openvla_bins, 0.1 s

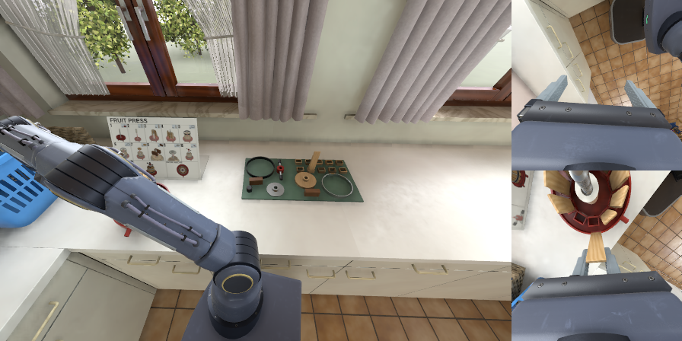R -553 73 553, 0 69 72, 57 59 -57, 27. L -501 295 104, 1 69 72, 89 32 -32, 110. Base. Head -78 46. Camera 664, 0 -69 -72

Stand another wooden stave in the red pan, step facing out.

134 129 135 128 128 128 0 128 128 128 128 128 128 255 128 128 128 128 128
